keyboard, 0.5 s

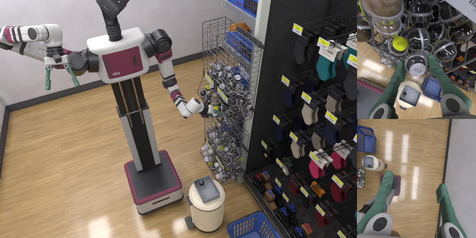R -538 609 890, 0 90 -44, -97 -10 -21, 100. L 133 1077 1162, 61 70 36, 77 -43 -46, 48. Camera 1990, -6 69 73, 100 9 0

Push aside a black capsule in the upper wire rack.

L> d8 f8 w5 z10
